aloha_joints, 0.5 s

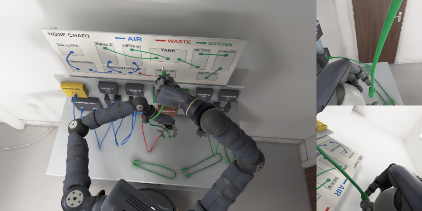R joints 115 29 -44 92 92 -67 -62, 484 -28 798, 92 34 -19, -35 94 -1, 1, tips 15 36 124, 16 58 126, 7 45 62, -10 44 55, -22 42 51. L joints 78 25 -72 93 116 -63 1, 441 -68 340, -53 -27 -80, -34 94 -9, 21, tips 15 -22 125, 15 -72 125, 6 -43 74, -10 -41 66, -21 -39 60. Torso joints 815. Base. Camera 95 -91 1442, 41 9 -91, 20 -98 -1
[1.366, 0.444, -1.248, 1.618, 2.031, -1.104, 0.016, 0.22, 0.015, -0.022, 0.125, 0.015, -0.072, 0.125, 0.006, -0.043, 0.074, -0.010, -0.041, 0.066, -0.021, -0.039, 0.060, 2.001, 0.511, -0.771, 1.603, 1.608, -1.171, -1.074, 0.01, 0.015, 0.036, 0.124, 0.016, 0.058, 0.126, 0.007, 0.045, 0.062, -0.010, 0.044, 0.055, -0.022, 0.042, 0.051, 0.815, 0.000, 0.000, 0.000]

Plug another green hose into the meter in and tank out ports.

[1.340, 0.447, -1.230, 1.620, 2.035, -1.078, -0.015, 0.12, 0.015, -0.029, 0.125, 0.015, -0.066, 0.125, 0.006, -0.043, 0.074, -0.010, -0.041, 0.066, -0.021, -0.039, 0.060, 2.002, 0.510, -0.772, 1.602, 1.608, -1.171, -1.074, 0.00, 0.017, 0.051, 0.119, 0.018, 0.043, 0.120, 0.007, 0.045, 0.063, -0.010, 0.044, 0.055, -0.022, 0.042, 0.051, 0.815, 0.000, 0.000, 0.000]
